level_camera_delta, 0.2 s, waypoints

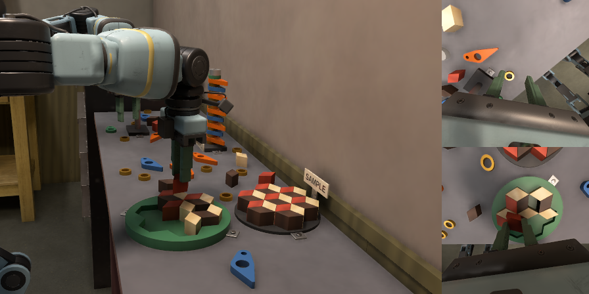R -63 306 803, 0 100 0, 50 0 -87, 26. L -264 315 1280, 0 100 1, -68 1 -73, 43. Base. Camera 401, 1 30 95, 100 -5 0

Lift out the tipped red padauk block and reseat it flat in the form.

R526502479499516499496 B500500500
